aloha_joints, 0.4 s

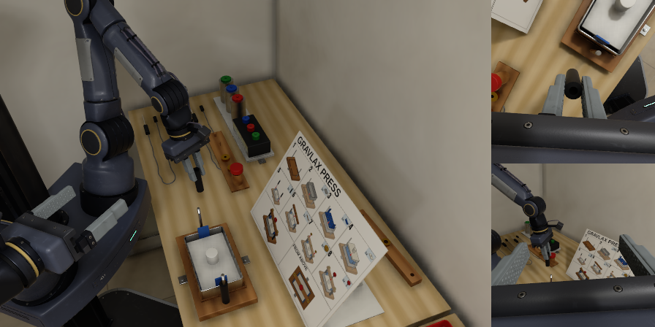R joints -16 -6 -33 103 62 94 66, 357 -175 497, 14 99 -7, 97 -13 19, 110. L joints -7 -7 3 133 -25 47 0, 318 204 208, 21 -6 -98, -40 -91 -3, 19. Torso joints 580. Base. Camera 774 -526 993, -30 68 -67, 93 36 -5
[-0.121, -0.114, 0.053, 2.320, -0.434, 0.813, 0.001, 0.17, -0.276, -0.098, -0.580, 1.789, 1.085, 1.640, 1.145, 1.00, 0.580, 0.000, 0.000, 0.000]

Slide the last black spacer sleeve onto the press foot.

[-0.183, 0.006, 0.110, 2.247, -0.384, 0.821, -0.060, 0.00, -0.276, -0.098, -0.580, 1.789, 1.085, 1.641, 1.145, 1.00, 0.580, 0.000, 0.000, 0.000]
